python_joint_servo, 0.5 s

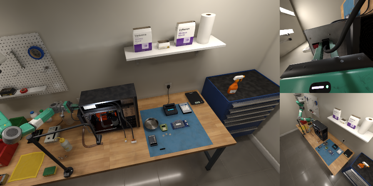R joints 58 61 -114 111 -39 -72 10, 596 7 412, 99 -17 1, 1 0 -100, 21. Torso joints 457. Base. Camera 1021 -938 1297, 10 74 -67, 98 -19 -7
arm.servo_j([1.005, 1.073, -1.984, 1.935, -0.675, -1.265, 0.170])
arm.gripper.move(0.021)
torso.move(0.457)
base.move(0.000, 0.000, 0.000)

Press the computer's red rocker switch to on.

arm.servo_j([1.033, 1.066, -2.012, 1.984, -0.691, -1.292, 0.157])
arm.gripper.move(0.037)
